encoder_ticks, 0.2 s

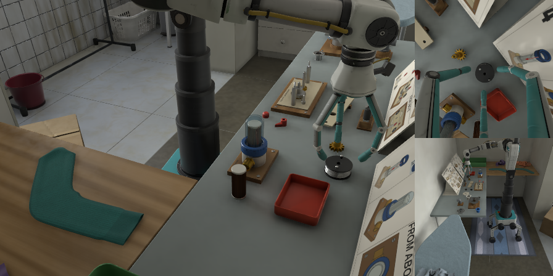R joints 69 64 -82 81 -98 78 -88, 530 -405 878, 0 0 -100, 26 -97 0, 74, tips 0 -43 200, 38 22 200, -37 22 199. Torso joints 433. Base. Camera 543 -1125 1377, -34 76 -56, 92 38 -5
2830,2776,1120,2970,932,2930,1049,74,0,-43,200,38,22,200,-37,22,199,433,0,0,2048

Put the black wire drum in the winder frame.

2811,2770,1117,2952,932,2904,1037,74,0,-43,200,38,22,200,-38,22,200,433,0,0,2048
